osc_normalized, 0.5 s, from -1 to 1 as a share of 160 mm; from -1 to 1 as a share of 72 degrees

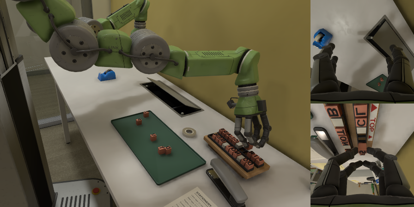R 668 -269 93, 11 -45 -89, 97 24 0, 15, tips 19 -15 147, 18 16 147, -18 8 143, -18 -6 143. L 409 421 161, 0 0 -100, 86 -50 0, 126, tips 18 74 147, 18 -74 147, -18 -74 147, -18 74 147. Base. Camera 233 -716 504, 21 85 -48, 98 -21 6

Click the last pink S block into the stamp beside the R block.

[-0.001, 0.007, -0.114, 0.000, 0.000, 0.000, 0.99, 0.000, 0.122, -0.082, 0.000, -0.161, -0.132, 0.000, -0.161, -0.116, 0.000, 0.162, -0.121, 0.000, 0.000, 0.000, 0.000, 0.000, 0.000, -1.00, 0.000, 0.000, 0.000, 0.000, 0.000, 0.000, 0.000, 0.000, 0.000, 0.000, 0.000, 0.000, 0.000, 0.000, 0.000]
